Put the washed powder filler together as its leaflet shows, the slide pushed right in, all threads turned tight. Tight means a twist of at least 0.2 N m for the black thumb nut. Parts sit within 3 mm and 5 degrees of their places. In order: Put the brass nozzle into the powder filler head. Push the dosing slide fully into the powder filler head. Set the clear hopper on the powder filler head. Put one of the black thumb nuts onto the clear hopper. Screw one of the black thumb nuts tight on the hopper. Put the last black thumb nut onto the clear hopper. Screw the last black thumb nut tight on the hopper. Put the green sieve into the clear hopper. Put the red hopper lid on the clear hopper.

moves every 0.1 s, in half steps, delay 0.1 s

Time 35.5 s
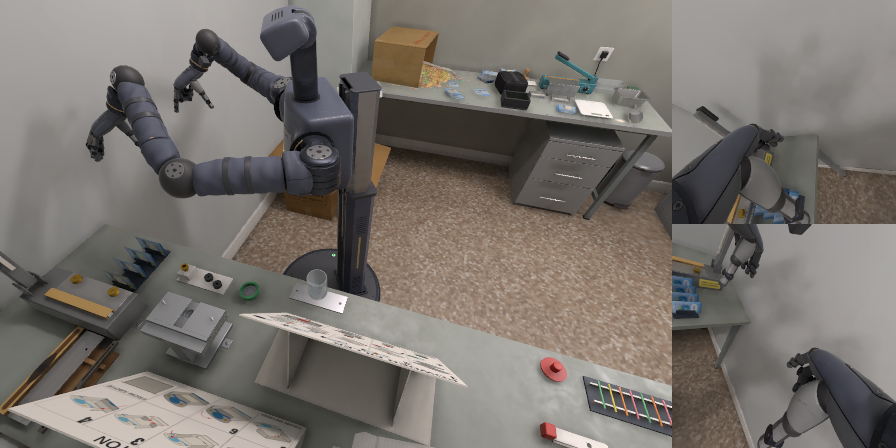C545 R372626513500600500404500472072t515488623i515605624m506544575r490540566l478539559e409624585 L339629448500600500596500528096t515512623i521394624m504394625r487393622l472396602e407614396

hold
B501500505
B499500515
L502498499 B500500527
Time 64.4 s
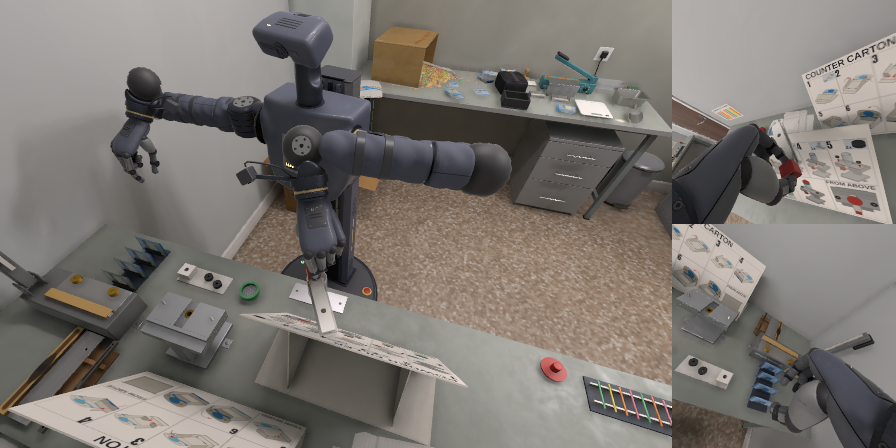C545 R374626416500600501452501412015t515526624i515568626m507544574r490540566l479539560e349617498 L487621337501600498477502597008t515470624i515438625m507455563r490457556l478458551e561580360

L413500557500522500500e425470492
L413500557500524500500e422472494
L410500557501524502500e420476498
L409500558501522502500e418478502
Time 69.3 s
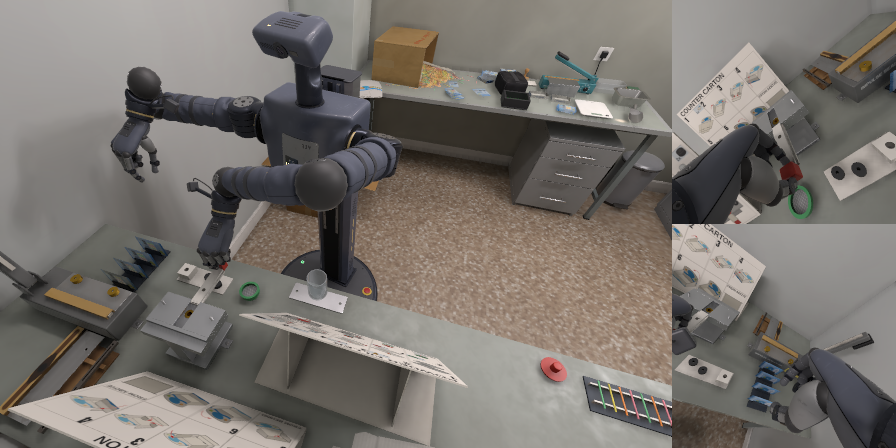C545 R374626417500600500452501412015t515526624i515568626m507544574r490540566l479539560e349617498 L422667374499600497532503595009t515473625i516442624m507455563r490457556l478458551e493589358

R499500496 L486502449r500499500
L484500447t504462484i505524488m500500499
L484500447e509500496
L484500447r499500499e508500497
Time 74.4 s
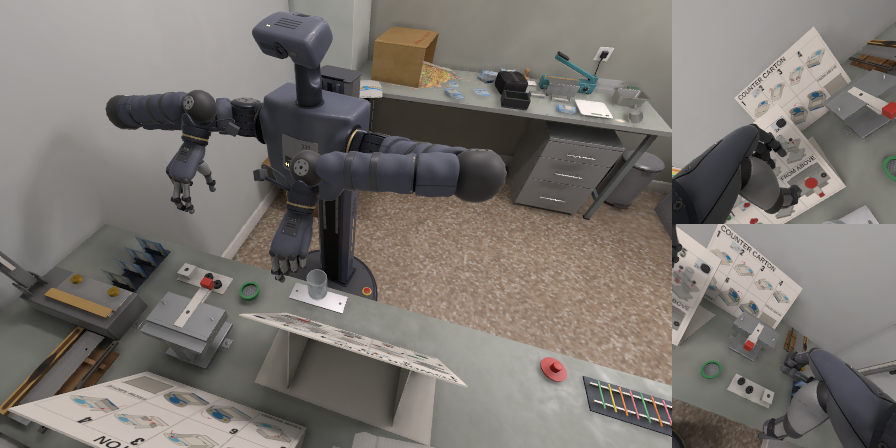C545 R415634400500600501458501409074t515503625i524592626m506592626r490540566l479539559e352604457 L476640351498600498532502595029t515483624i515423625m506457574r490459566l478461559e561584359

R594516463499494498500e558450409 L605478492e610560554
R592516464e566464406 L605476492e600574561
R592516464500496500500 L605476492e591580565
R594518463500494500500 L605478492
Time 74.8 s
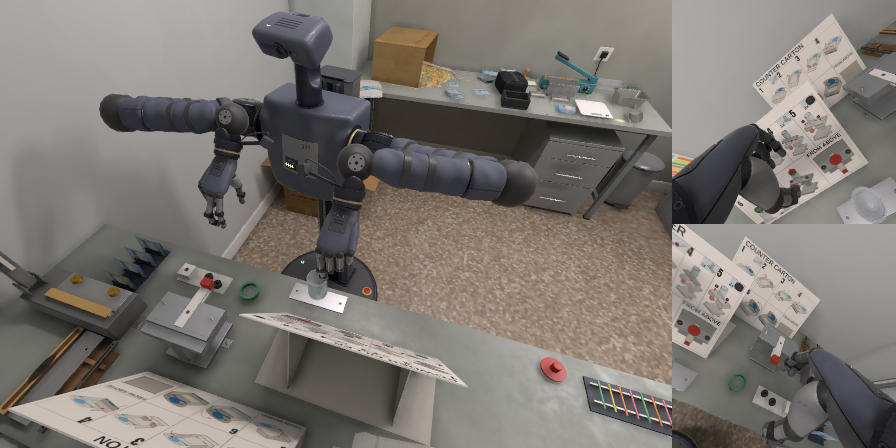C545 R436638391500600501461501408076t515501624i524592626m506592625r490540566l479539559e364593436 L500635349499600499532501595029t515483624i515423625m506457574r490459566l478461559e586597371

R592518464 L605478492
R592518464499496498500e584478438 L605478492
R592518464499494498500e586468451 L602478491502500499500
R592518464499494498500e587484453 L597478492
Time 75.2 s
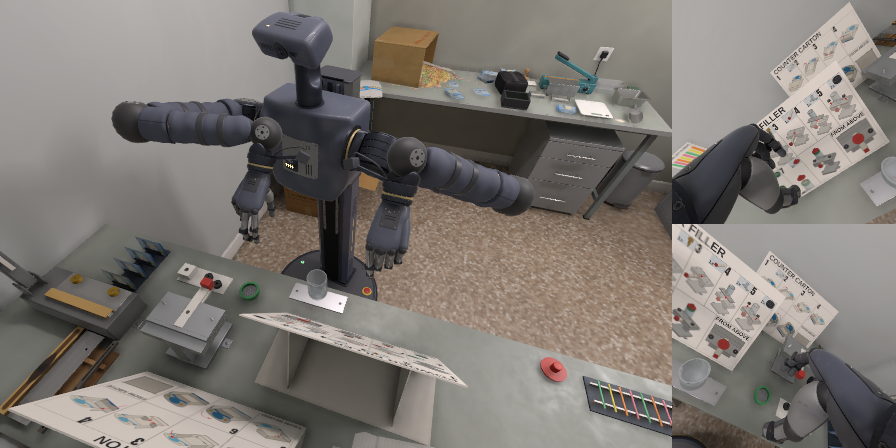C545 R457642383500600501464501407076t515501624i524592626m506592625r490540566l479539559e383590418 L523631347499600500532501595029t515483624i515423625m506457574r490459566l478461559e601618385

R590524465499494498500e584504452 L586480493
R588532464499492498500e582514456 L570484494
R580540468 L538492498e507512520
R571548472 L509496499
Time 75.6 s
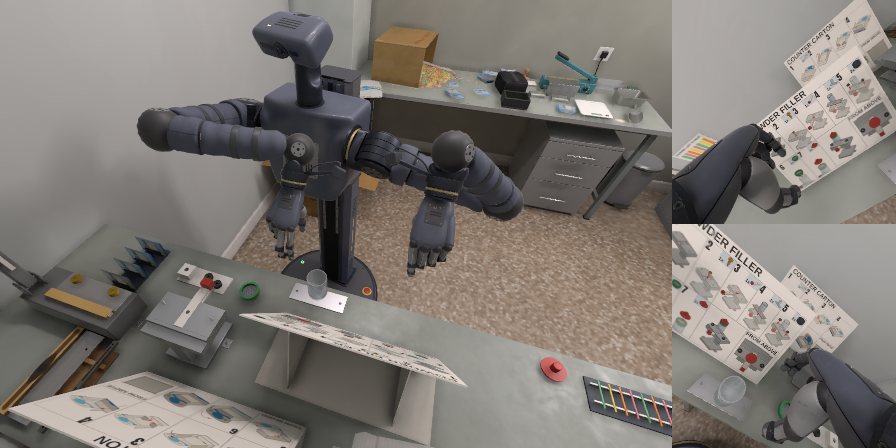C545 R477648375500600501469501405076t515501624i524592626m506592625r490540566l479539559e402589408 L541627346499600500532500595029t515483624i515423625m506457574r490459566l478461559e604631394

R552554480e553544472
R532556487e535548477
R515552494e516550484
R504540499e502550489
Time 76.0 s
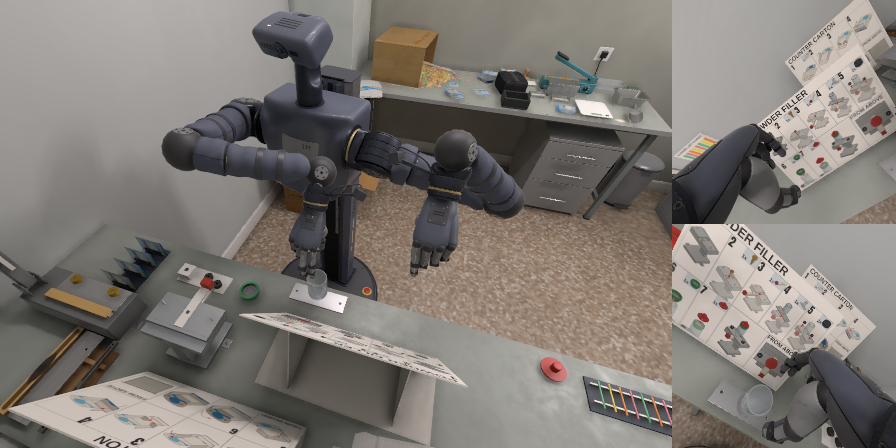C545 R487660370500600501469501405076t515501624i524592626m506592625r490540566l479539559e414598401 L541626346499600500532500595029t515483624i515423625m506457574r490459566l478461559e605630395

R498522501e497530495
Re499512498
L501500502
hold
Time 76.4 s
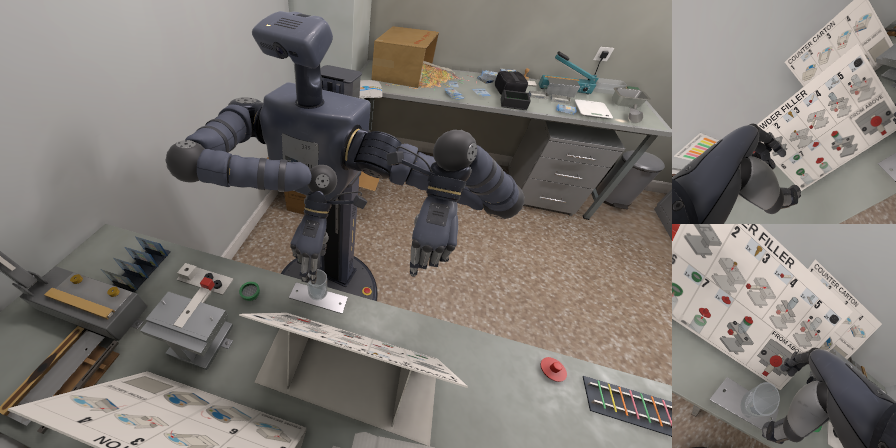C545 R487664370501600500469501405076t515501624i524592626m506592625r490540566l479539559e415605400 L541626346499600500532500595029t515483624i515423625m506457574r490459566l478461559e604630395

hold
hold
hold
R497528500500500503500e499536496
R496556498500498503500e500576493
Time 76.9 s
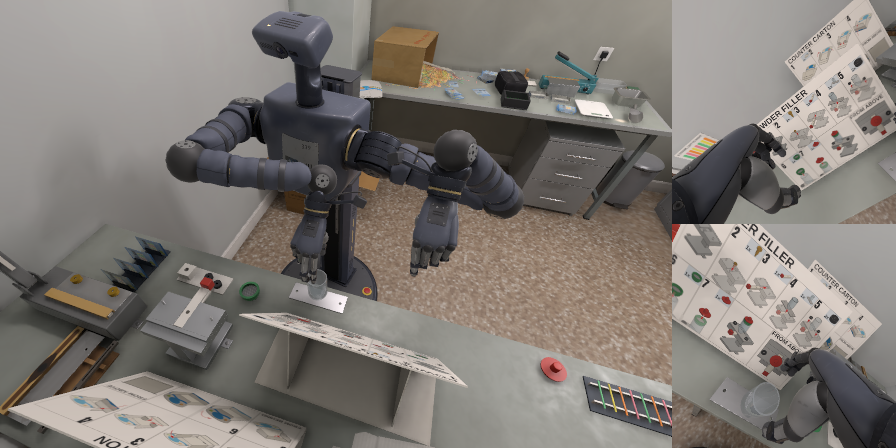C545 R487665370501600500469500405076t515501624i524592626m506592625r490540566l479539559e415605400 L541627346499600500532500595029t515483624i515423625m506457574r490459566l478461559e605630395

R497568500e495592496 Le500500500
R497566500e494590502
R498554501e499580506
R500540500e500562507
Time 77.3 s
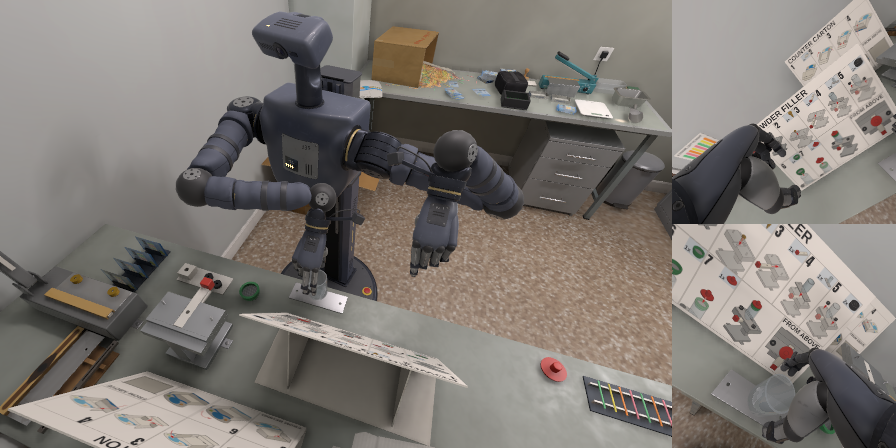C545 R487679370500600501470501404076t515501624i524592626m506592625r490540566l479539559e414623399 L541627346499600500532500595029t515483624i515423625m506457574r490459566l478461559e605630395

R500522500
hold
hold
hold
R500500500t500506500i500497500m500495500e501510502
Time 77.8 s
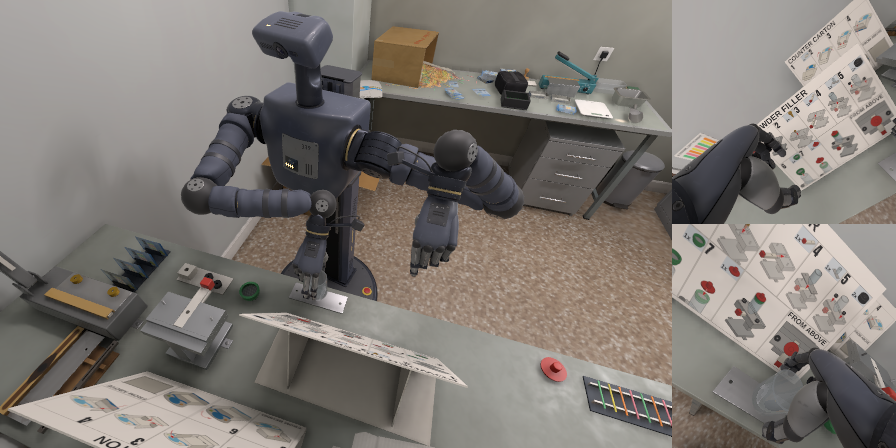C545 R487683370500600500470500405076t515501624i524592626m506592625r490540566l479539559e414632400 L541627346499600500532500595029t515483624i515423625m506457574r490459566l478461559e605630395

R500502500e500516503
Rt500506500m500495500e500514503
Rt500505500i500497500m500495500
Rt500505500m500495500
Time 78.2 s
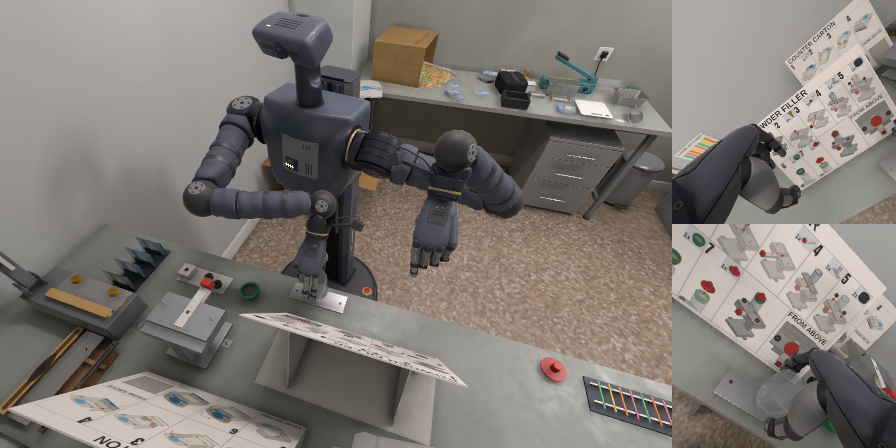C545 R487684370500600500470500405066t515507624i524589626m506587626r490540566l479539559e414634400 L541627346499600500532500595029t515483624i515423625m506457574r490459566l478461559e605630395

Rt500505500i500497500m500495500
Rt500505500i500497500m500495500
Rt500504500m500495500
Rt500499500i500497500m500498500
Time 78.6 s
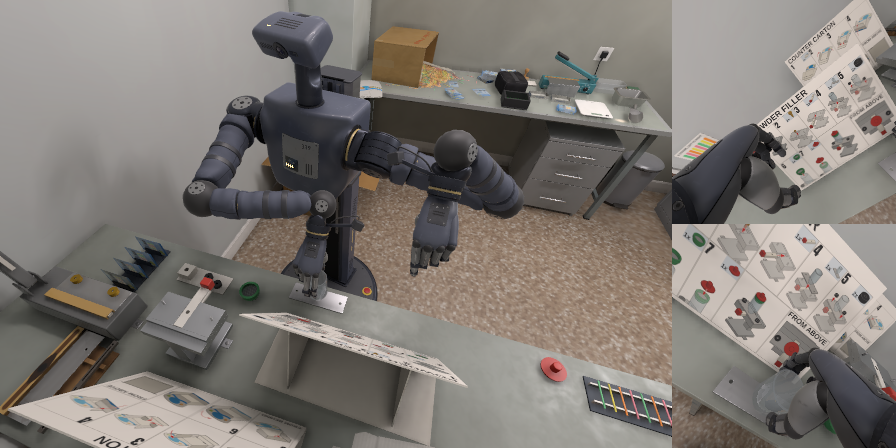C545 R487684370500600500470500405055t515513624i524585626m506581626r490540566l479539559e414634401 L541627346499600500532500595029t515483624i515423625m506457574r490459566l478461559e605630395

Ri500497500m500500499
Ri500496500
Ri500496500
Ri500496499
Rt500501500i500500499
Rt500509500i500497500m500497500r500500499l500500499
Rt501517498i499493499m500493499r500500497l501500497
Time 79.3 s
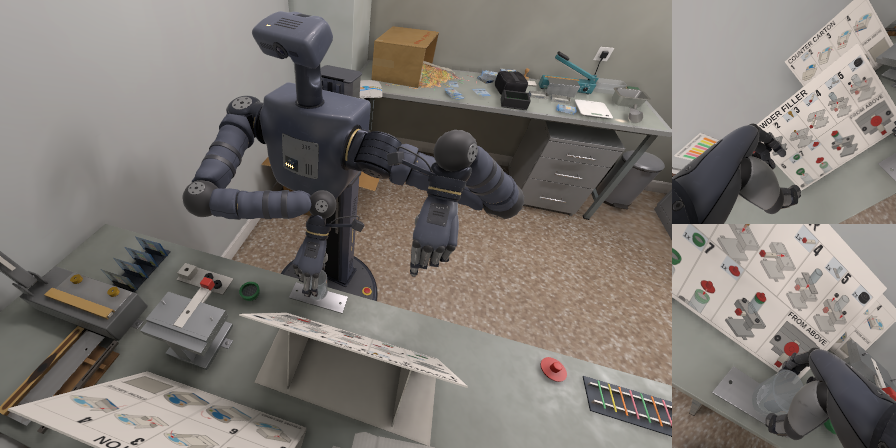C545 R487684370500600500470500405053t515512624i524581625m506580625r490540566l479539559e414634401 L541627346499600500532500595029t515483624i515423625m506457574r490459566l478461559e605630395

Rt501521497i499490499m500491498
Rt501519497i499490499m500491498r500500497l501501497
R500494500t501520497i499488499m500489498r500500497
R498464501r500500497l500500498
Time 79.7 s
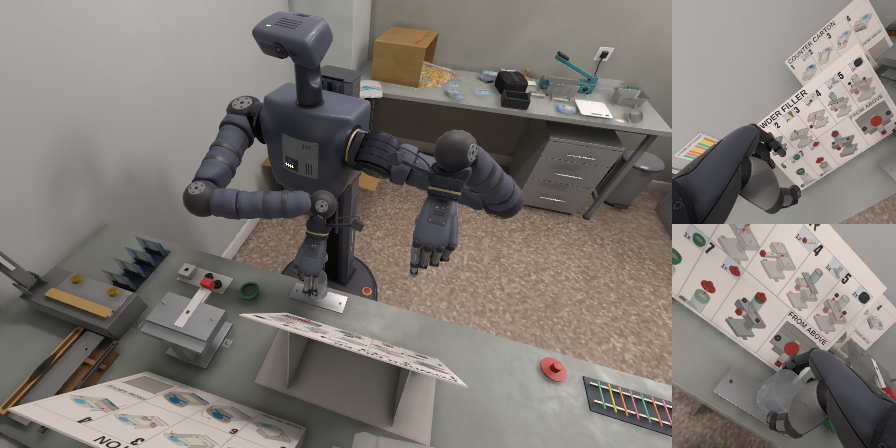C545 R487684370500600500470500405050t515515624i524580625m506579625r490540562l479540556e414634401 L541627346499600500532500595029t515483624i515423625m506457574r490459566l478461559e605630395

R498428501r500500497l500500498e500456493
R493404500e491418491
R487396502t502521496r500501497l500501498e486388498 Le501500502
R473398504e474374509
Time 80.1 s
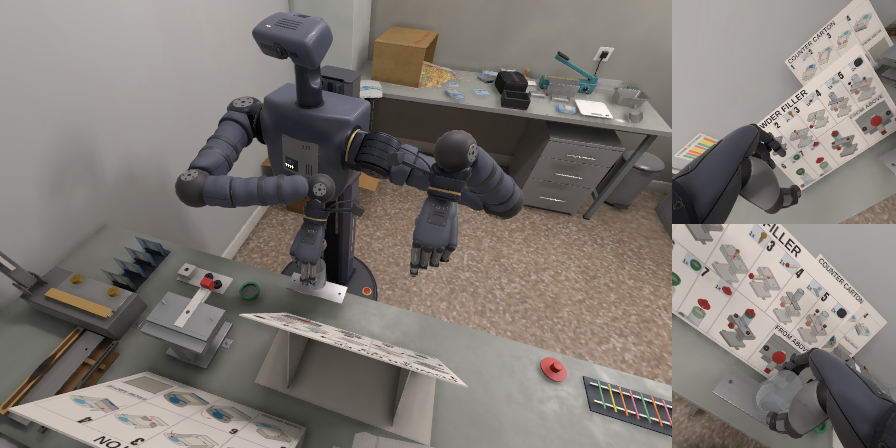C545 R485665370500600500470500405050t515514625i524579625m506579625r490540559l479540553e412618399 L541627346499600500532500595029t515483624i515423625m506457574r490459566l478461559e605630395

R459406507e465374523
R438420510t501521496r500501499l500501499e445382539
R421436510e430398553
R410450505e419438555
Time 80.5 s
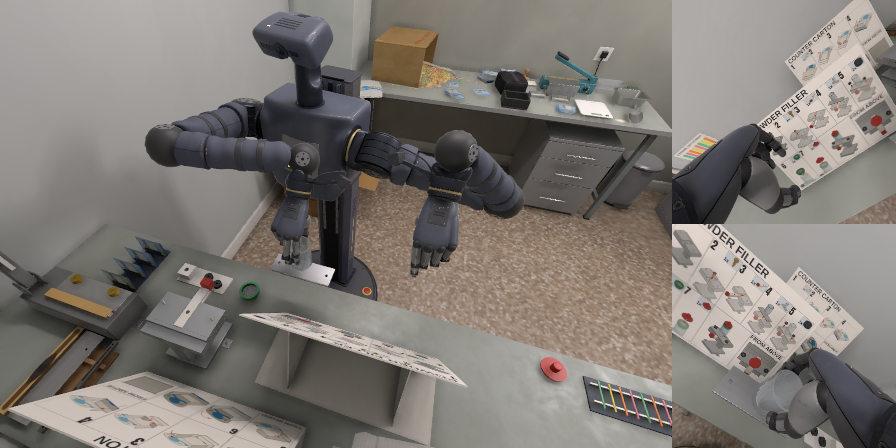C545 R473647372500600500470500405050t515514624i524579626m506579625r490541557l478541552e400592407 L541627346499600500532500595029t515483624i515423625m506457574r490459566l478461559e605630395

R404460497r499501499l500501499e415476553
R404468482e418496551
R406472469e428504547
R411472458e439518539
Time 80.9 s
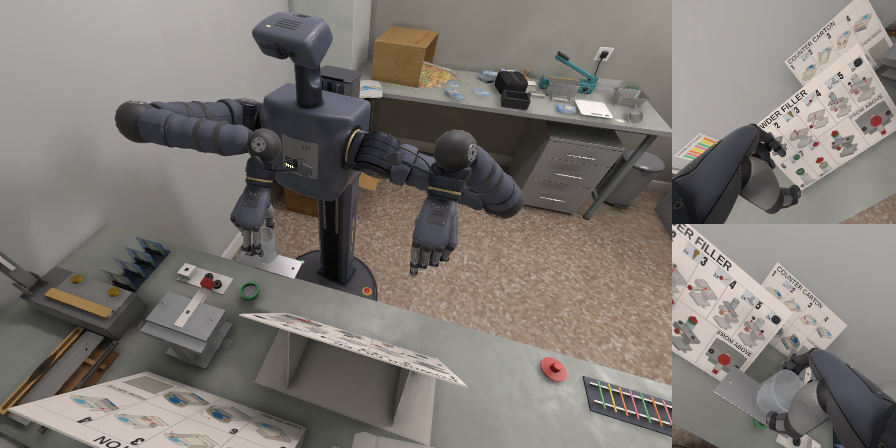C545 R454641370500600500470500405050t515514624i524579626m506579625r490542556l478542551e386589416 L541627346499600500532500595029t515483624i515423625m506457574r490459566l478461559e605630395

R414474451e450522533
R416478447
R418478443
R418482440
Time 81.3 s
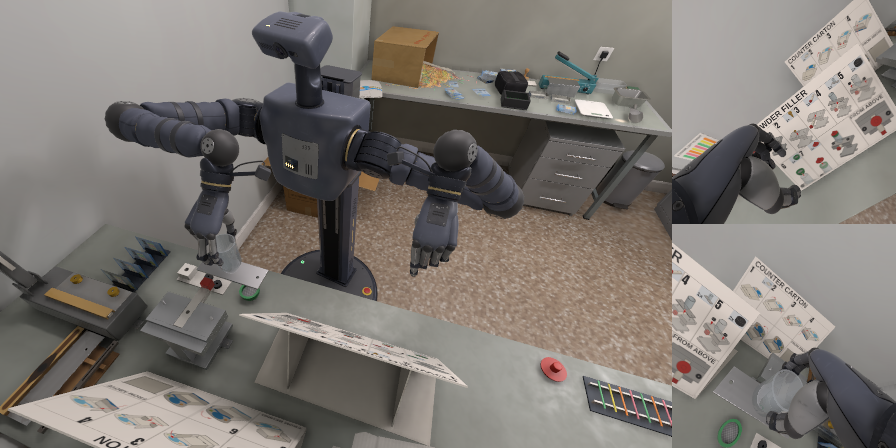C545 R435636359500600501470501405050t515514624i524579626m506579625r490542556l478542551e374593424 L541627346499600500532500595029t515483624i515423625m506457574r490459566l478461559e605630396

R420488439
R427502442
R434518449e489518505
R452534463e489520505
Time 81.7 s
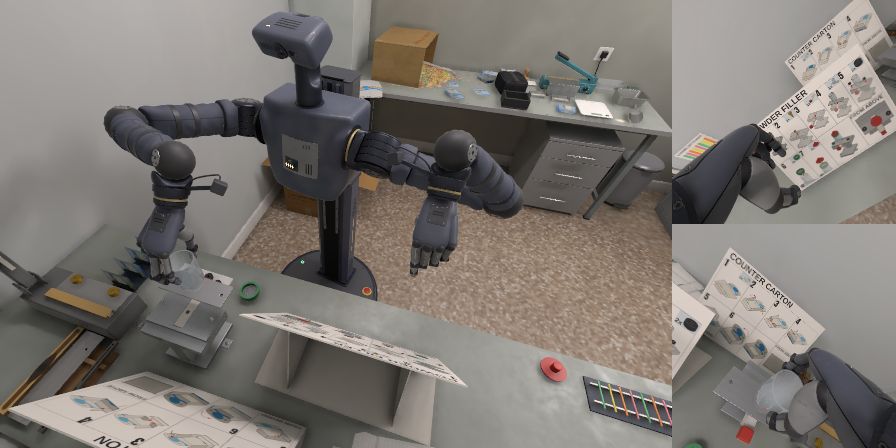C545 R417635345500600501470501404050t515514624i524579626m506579625r490542556l478542551e370597427 L541627346499600500532500595029t515483624i515423625m506457574r490459566l478461559e605630395

R470542479e491524501
R487540492e494522499
R497530500e496516501
R501516502e497506502
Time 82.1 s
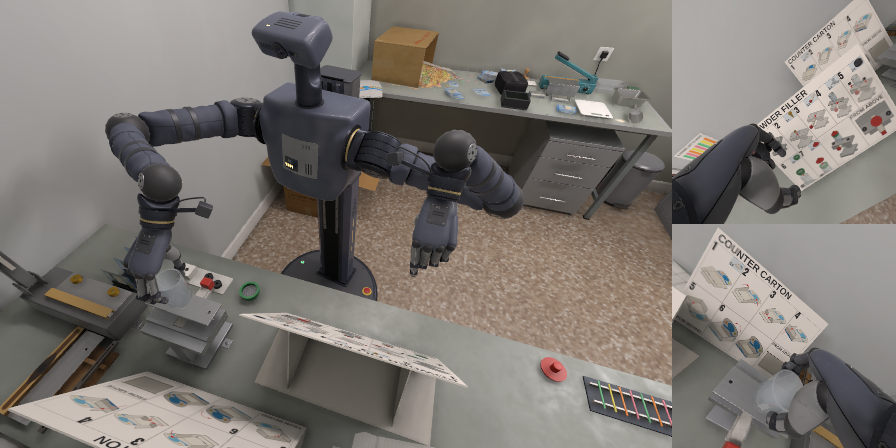C545 R411644341500600501470501405050t515514624i524579626m506579625r490542556l478542551e368602428 L541627346499600500532500595029t515483624i515423625m506457574r490459566l478461559e605630396

hold
hold
hold
hold
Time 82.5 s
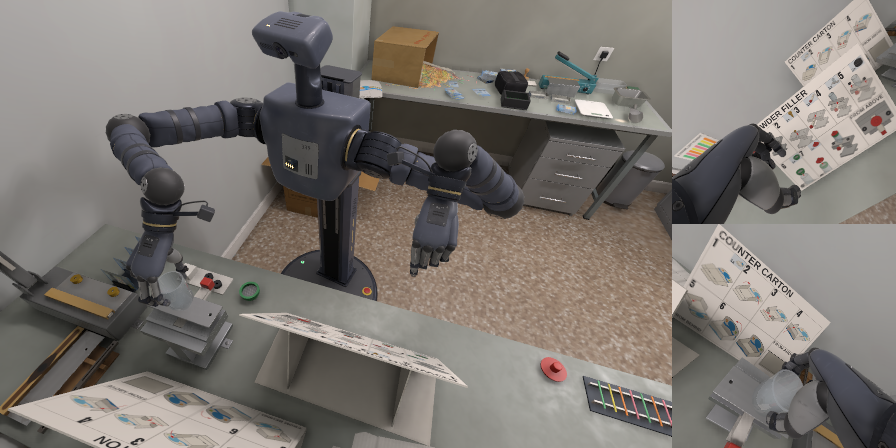C545 R411646341500600500470500405050t515514624i524579626m506579625r490542556l478542551e368603428 L541627346499600500532500595029t515483624i515423625m506457574r490459566l478461559e605630396

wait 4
R501496502
hold
hold
hold
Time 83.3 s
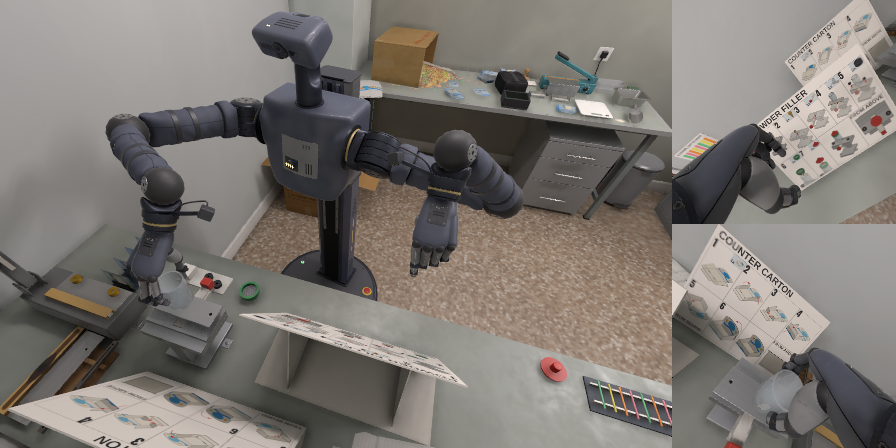C545 R412646341500600500470500405050t515514624i524579626m506579625r490542556l478542551e368603428 L541627346499600500532500595029t515483624i515423625m506457574r490459566l478461559e605630396

R500498500
R499502498
R497508500499498498500
R497510500
R498508501
R500508500
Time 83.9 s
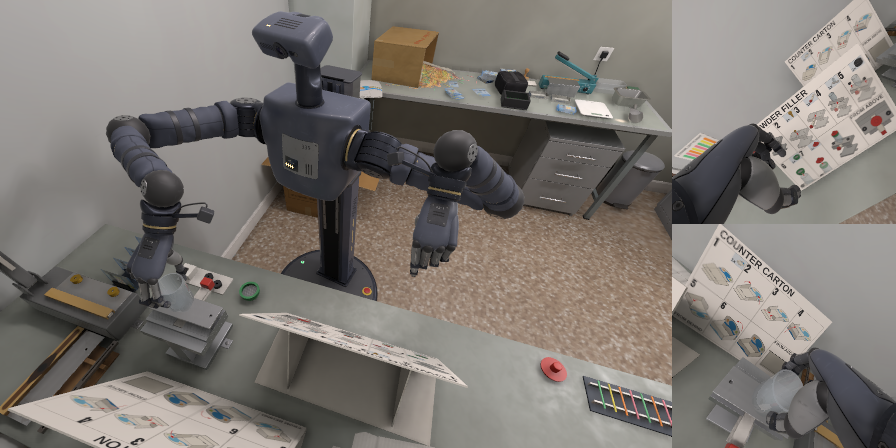C545 R411648341500600500471500404050t515514624i524579626m506579625r490542556l478542551e367605428 L541627346499600500532500595029t515483624i515423625m506457574r490459566l478461559e605630396

R500508500
R501508502
R501508502
R501508502
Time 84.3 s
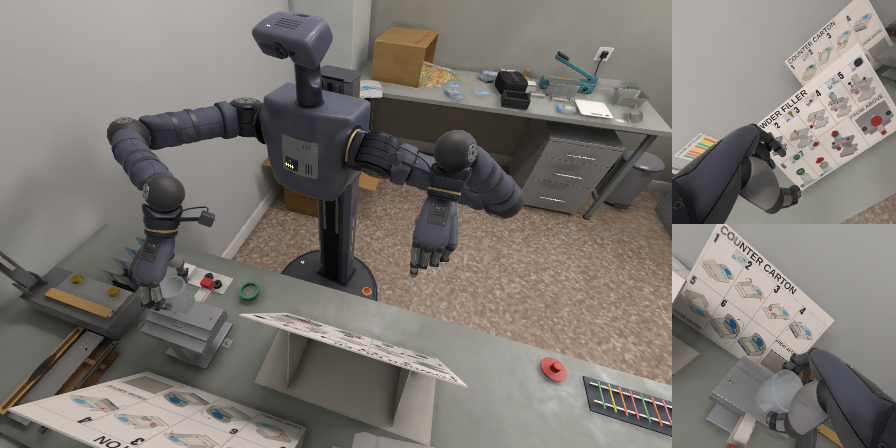C545 R411650341500600500471500404050t515514624i524579626m506579625r490542556l478542551e367606428 L541627346499600500532500595029t515483624i515423625m506457574r490459566l478461559e605630396

R501506502
hold
Rt500521497r500501500 L500500500
R500502500
hold
Rt500511499i500495499m500495499
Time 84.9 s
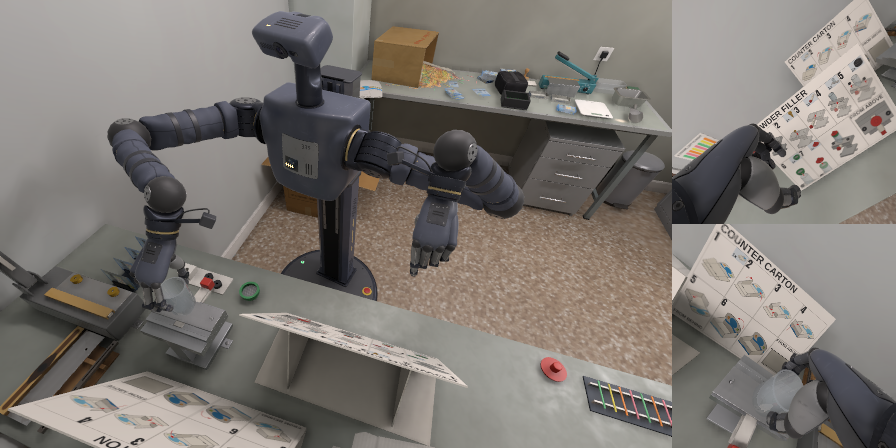C545 R411651341500600500471500404051t515514624i524580625m506579625r490543556l478542551e367606428 L541627346499600500532500595029t515483624i515423625m506457574r490459566l478461559e605630395

Rt500500499i500501500m500500501r500499500
Rt500499500i500502500m500502500
Rt500498500i500503500m500503500
Rt500497500i500503500m500503499
Rt500493500i500507500m500507500r500499502l500499501
Rr500498503l501497503
